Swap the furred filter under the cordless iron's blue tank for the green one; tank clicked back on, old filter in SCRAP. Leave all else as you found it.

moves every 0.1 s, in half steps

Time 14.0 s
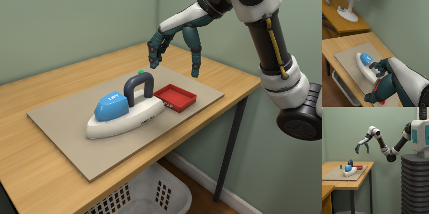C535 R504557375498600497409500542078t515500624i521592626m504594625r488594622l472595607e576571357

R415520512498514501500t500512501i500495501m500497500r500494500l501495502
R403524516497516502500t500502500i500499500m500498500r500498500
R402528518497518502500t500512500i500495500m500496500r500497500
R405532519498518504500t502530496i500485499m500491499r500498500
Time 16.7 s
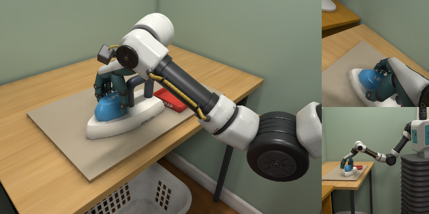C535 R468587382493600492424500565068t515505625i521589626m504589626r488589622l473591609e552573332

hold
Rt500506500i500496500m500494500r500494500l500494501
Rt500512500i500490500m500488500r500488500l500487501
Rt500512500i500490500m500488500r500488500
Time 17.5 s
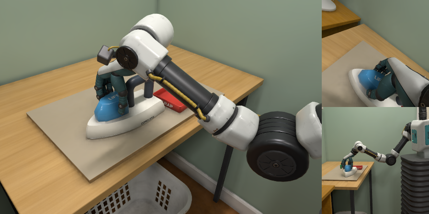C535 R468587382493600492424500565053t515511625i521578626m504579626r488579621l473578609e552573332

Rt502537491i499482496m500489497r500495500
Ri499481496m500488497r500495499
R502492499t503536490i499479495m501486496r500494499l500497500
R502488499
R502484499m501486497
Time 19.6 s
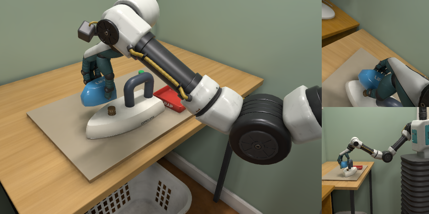C535 R458578384494599492423500564050t516513624i521577625m504578626r487577621l473573609e542564335

R417522518501498502500t499521496i500489498m500492498
R424534518t499520497
R434550515t499525496i499487498
R455556510t500533493i499484497m501489498r501496499
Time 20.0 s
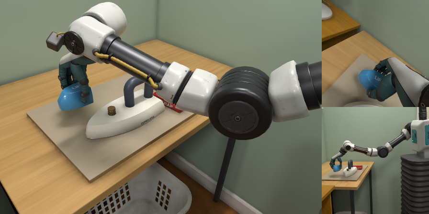C535 R444584388494599492423501563050t515512624i521577625m504578625r487577622l473573609e532552336

R475554503501498502500t501537491i499482496m501488497r501495499
R492544499i499481496
R499532498
R503520498t501535491i500482496
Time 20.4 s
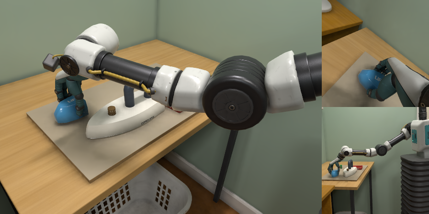C535 R439596389494599492422500563050t515513624i521577625m504578626r488578622l473573609e530549337

Rt501534492i500483497m500489497
Rt501531493i500484497r500496499
Rt501529494i499485497m500490498
Rt500527495i499486498m501491498
R500498497t500514498i500493499m500495499r500498500
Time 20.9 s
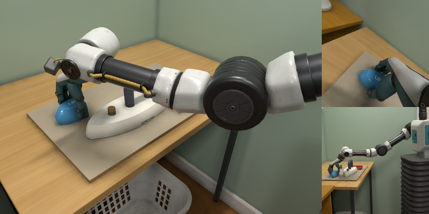C535 R439597389494599492422500563050t515512624i521577625m504578626r487578621l473573609e530549337

Rt500501500i501500500m500499500r501500500
Rt500498500i500502500m500502500r500502500l500502500
Rt500497500i500504500m500504500r500505500l500505500
Rt500495500i500508500m500508500r500508500l500514500
Rt500496500i500506500m500506500r500506500
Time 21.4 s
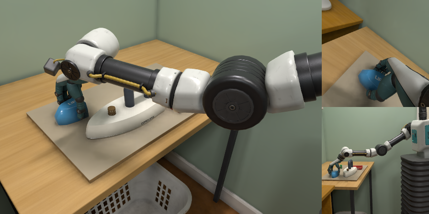C535 R439598389494599492422500563059t515508624i521582625m504582626r488583621l472580610e530549337

Rt500499500m500503500r500503500
Rt500502500
R503484498
R503462498
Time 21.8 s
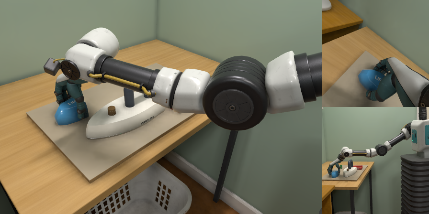C535 R439597389494599492422500563062t515508624i521585625m504586626r488586621l473587609e530549337

R503446498
R505442496501498502500
R517446493503496500500
R539454486506492501500
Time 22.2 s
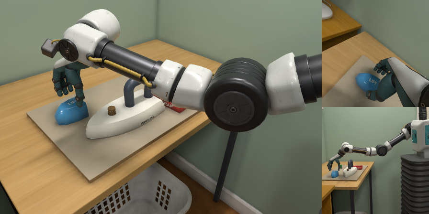C535 R440586389493600493421499562062t515508624i521585625m504586626r488586621l473587609e531550336

R562464477508490501500t500512500i500488500m500488500r500488500l500489500
R579468473510488500500
R588472471510486500500t500511500i500489500m500489500r500489500l500490499
R585480471510486500500t500508499i500496499m500498499r500496500
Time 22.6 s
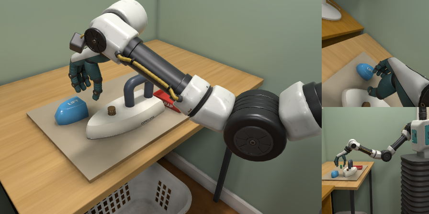C535 R455579384492600499417494555039t515519624i521574625m504574626r488574621l473576609e542564334

R576492475509488499500t500502500i500498500m500498500
R558506481506490498500t500507498i499494499m500496499
R535510487504492499500t501518495i499488498m500493498
R514506492t500498500i500501500m501500500
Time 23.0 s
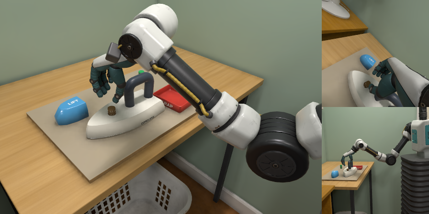C535 R467580381492600504413491548024t516529622i521566624m504569624r488573621l473574609e552573332

Rm500503501
R500498497t499489503
hold
R503508498
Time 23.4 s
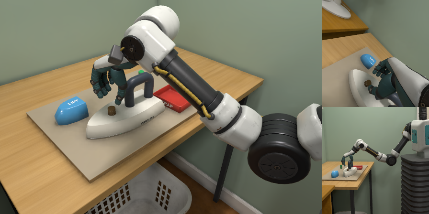C535 R468581380492600504413491548034t515522624i521571625m504572625r488573621l473574609e552573331

R503528498
R502540499
R500538497
R500526497
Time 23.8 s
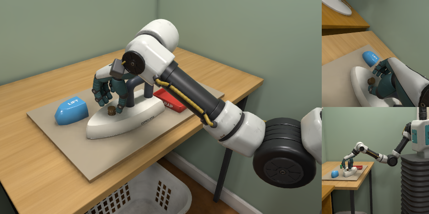C535 R468587381492600504413491548035t515522625i521572625m504572625r488573621l473574609e555575330

R500510497
hold
hold
Rt500507500i500496500m500495500r500495500l500495500
hold
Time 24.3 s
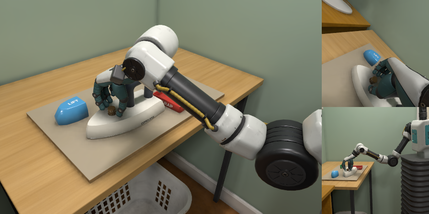C535 R468590380492600504413491548033t515523625i521571625m504571625r488572622l473573609e555576330

Rt500506500i500496500m500495500r500495500l500495500
Rt500505500i500496500m500495500r500495500l500495500
Rt500504500i500496500m500495500r500495500l500495500
Rt500504500i500496500m500495500r500495500l500495500
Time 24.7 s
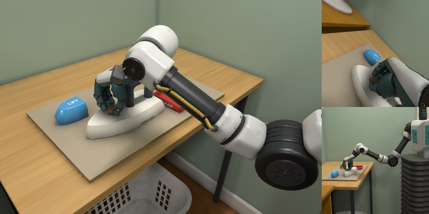C535 R468590381492600504413491548019t515530625i521565625m504564625r488564622l472566609e555576330

Rt500500499i500496500m500495500r500495500l500496500
Ri500496501m500495500r500495500l500496500
Ri500496500m500495500r500495500l500496500
Ri500494500m500499500l500496500
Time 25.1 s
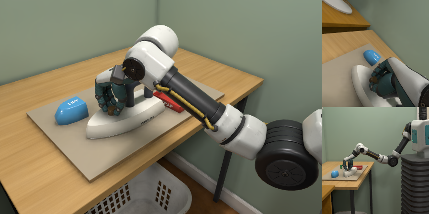C535 R468590381492600504413491548015t515530624i521561626m504559626r488558622l472561609e555576330

Rt500506499i500496499m500498499r500496500l500495500
Rt502517495i499492497m501495497
Rt502521493i499490496m501494497
Ri499490496
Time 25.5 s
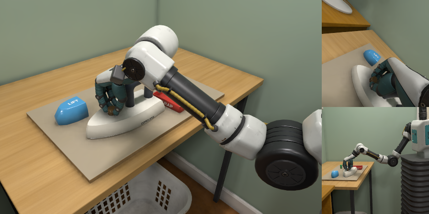C535 R468590381492600504413491548012t515532624i521560626m504559625r488555622l472556609e555576330

R500494497i499488496m500493497r500498500l500499500
R500490497
R500484497r500499500
R500480497t502520493i500487495m501492497
R500474497t502523492i500486495
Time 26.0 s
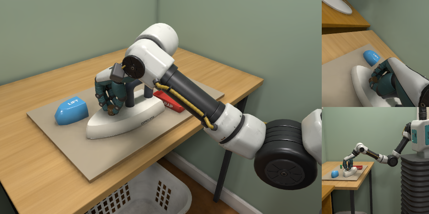C535 R468589380492600504413491548011t515533623i521560626m504559626r488553622l472555609e555575330

R502470499t503525490i499484494m501491496
R502458499t503527489i498484493m500490495
R503448498t503526489
R509440496499504498500
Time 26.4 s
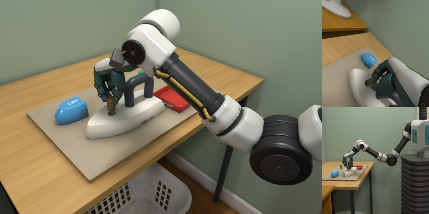C535 R468581380492600504413491548011t515533623i520560626m503558625r488553622l472555609e552574331

R519428499499508498500
R540430504500508500500t501518494i500487495m501492497
R561444510500508500500t501517494m501493497
R582470518500510500500t501519493i500486495m501492497
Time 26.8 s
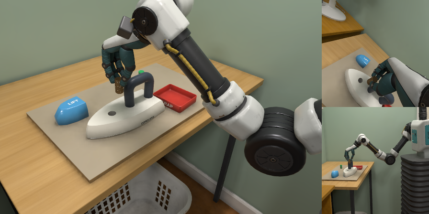C535 R476568382492600504416491553011t515533624i520560625m503558626r488553622l472555609e552572335

R589492527500510500500t502522492i500485495
R591514538500512497500t502525490i500484494m501491496
R587526546499512498500t501523491i499485494
R581534550500510500500t501517494i499488495m501492496
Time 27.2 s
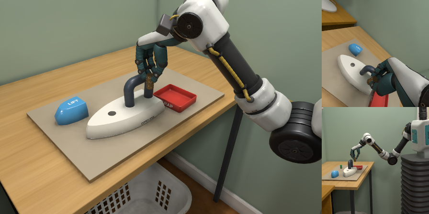C535 R494570390493600505420492560011t515534623i522560626m503559626r488553622l472555609e572576348

R575538557500510500500
R566540561500510500500
R559542566500510500500i499488496m501493497
R550540563500510500500
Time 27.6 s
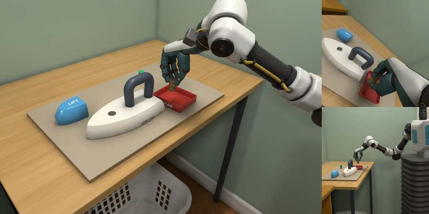C535 R509579403494600505425492565011t515533624i521560625m503558625r488553622l472555609e600569365

R538532556500510500500
R524520540
R511508519
hold
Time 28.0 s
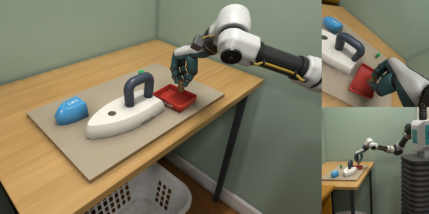C535 R514585412494600505428492569011t515533624i521560625m504559626r488553622l472555609e610561371

hold
hold
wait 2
R498496497
hold
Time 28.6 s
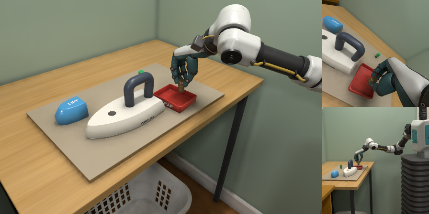C535 R514585412494600506428492568011t515533624i521560625m504559626r488553622l472555609e610561371

hold
hold
R487502507
R475508513
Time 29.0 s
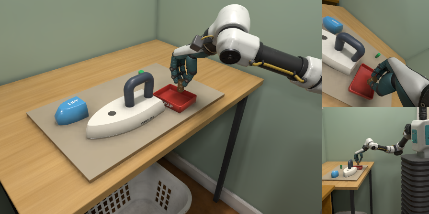C535 R514585412494600506428492568011t515533624i521560625m504559626r488553622l472555609e608562370

R478524511
R488536504
R496536501
R500524500
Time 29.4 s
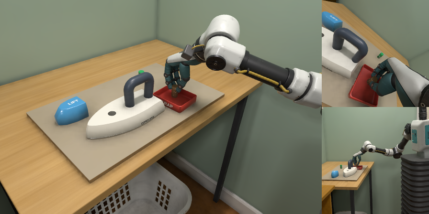C535 R510591414494600505428492568011t515533624i521560625m504559626r488553622l472555609e602568365

R502512499
R500502497503502500500
hold
R500496497500500500500
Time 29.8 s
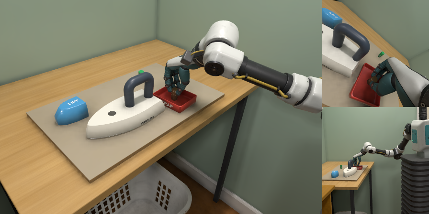C535 R510594414494600507428491569011t515533624i521560625m504559626r488553622l472555609e602569363

hold
hold
Rt500514496i499491497m501494498
Rt500505499i500497499m500498499
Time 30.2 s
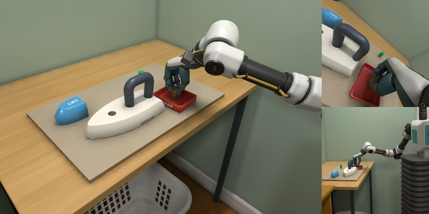C535 R510594415494600506428491569011t515533624i521560625m504559626r488553622l472555609e602569364

Rt500499500i500501500m500501500r500501500l500501500
Rt500497500i500503500m500503500r500504500l500504500
Rt500495500i500505500m500505500r500506500l500506500
Rt500492500i500509500m500511499r500515500l500513500
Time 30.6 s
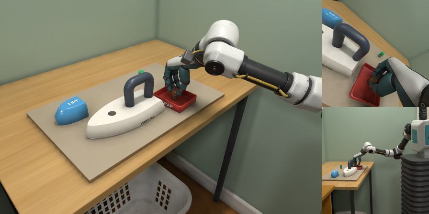C535 R510594415494600506428491569018t515529624i521563626m504562626r488556622l472559609e602569364

Rt500495500i500506500m500508499
Rm500504500l500509500
R500492497
R500474497
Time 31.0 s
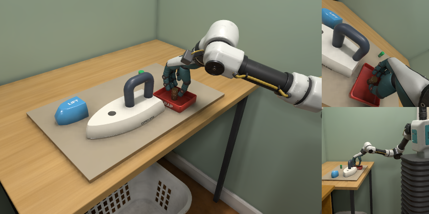C535 R510594415494600506428491569030t515524624i521569626m504569625r488569622l472570609e602569364

R499456498
R491452509500496500500l501500500
R480462520500494500500t500497501i500503500m500503500r500503500l501503500
R462476540500490500500
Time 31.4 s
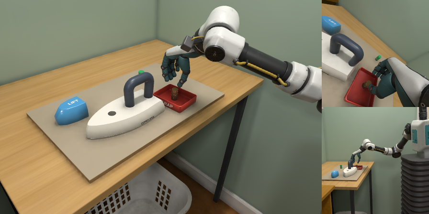C535 R508586417494600506426491567031t515524624i521570626m504570626r488570622l473572609e600566368

R445488554500486500500t500498500
R435494564500484500500
R431496569501482502500
R433498568501482502500
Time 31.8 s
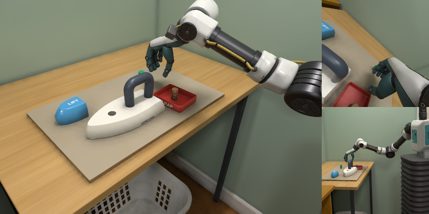C535 R497585428494600504420492560035t515522624i521572626m504572626r488572622l473574609e580563369

R438500564503484500500
R445500557503486500500
R453500548503488500500
R471498528501492502500
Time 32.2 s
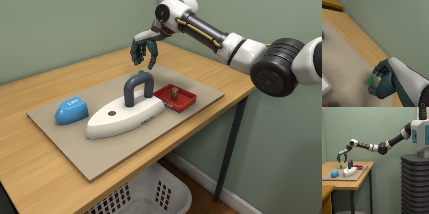C535 R484585442493600504414492550035t515522624i521572626m504572626r488572622l473574609e560550370

hold
R502496499
R503496498503500500500
hold
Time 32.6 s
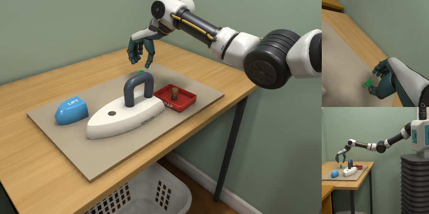C535 R481586444492600504413491548035t515522624i521572626m504572626r488572622l473574609e557548370

hold
R502512499
R503532498
R503540498
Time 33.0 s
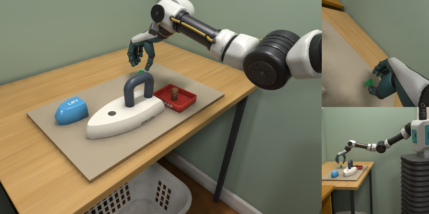C535 R481588445492600504413491548035t515522624i521572626m504572626r488572622l473574609e557548370

R503534498
R502518496
R502504496
hold
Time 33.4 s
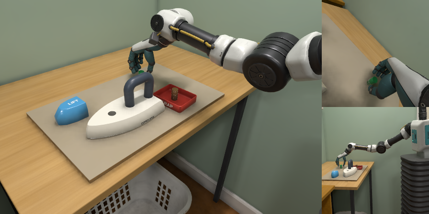C535 R482595445492600504413491548035t515522624i521572626m504572626r488572622l473574609e557549369

R502496496t500504500i500496500m500496500r500496500l500496500
Rt500512500i500487500m500487500r500488500l500488500
Rt500512500r500488500l500488500
Rt500503499i499498499m500498499r500493500l500494500
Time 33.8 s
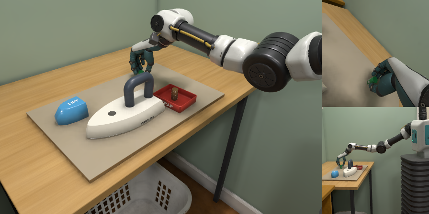C535 R482595445492600504413491548016t515531624i522562626m504562626r488562622l472564609e557549369

Rt501507498i499496498m501498498r500495500l500496500
Rt501512497i499494498m501497499r500496500l500496500
R502494496t501514496i500492498m500495499
R500482493t501508498i500495499m500497499
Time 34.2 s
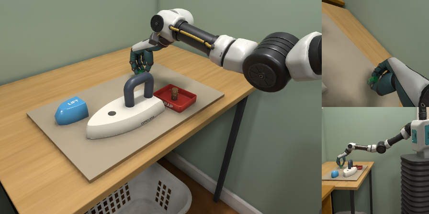C535 R482595445492600504413491548013t515533624i521561625m504562625r488557622l472559609e557549369

R496466488t500507498
R485460469t500506498
R472464444
R461468422
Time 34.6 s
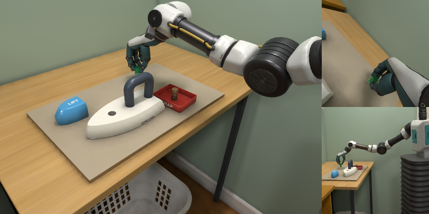C535 R478589439492600504413491548013t515533624i521561625m504562625r488556622l473558609e557552367

R457468410t501509498i500494499m500496499r500499500
R460470403t501510497i500494498
R463472401t501512497i499493498
R468472400t501512496m500495498
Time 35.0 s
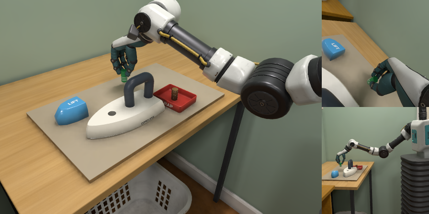C535 R469583419492600505413491548012t515533624i521561625m504561625r488556622l473558609e554560358

R471472398t501513496i499492497l500499500
R477476393
R486480394
R497486396
